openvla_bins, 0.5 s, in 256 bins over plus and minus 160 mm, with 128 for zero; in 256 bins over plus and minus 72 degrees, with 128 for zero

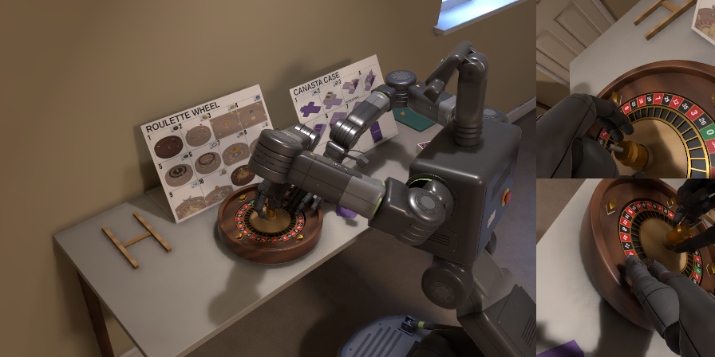R 163 71 1580, 14 73 66, -85 43 -30, 30, tips 55 104 74, 27 143 97, 4 154 102, -18 145 97, -40 123 85. L 7 85 1493, -1 80 60, 74 -40 54, 44, tips 15 -17 124, 24 -76 125, 6 -76 125, -10 -41 61, -22 -39 55. Base. Camera 1824, 1 -80 -60

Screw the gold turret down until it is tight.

128 132 132 128 128 128 78 128 128 128 128 128 128 128 128 128 128 128 128 128 128 128 131 127 129 125 113 125 117 128 128 128 128 128 128 128 128 128 128 128 130 129 128 130 128 128 128
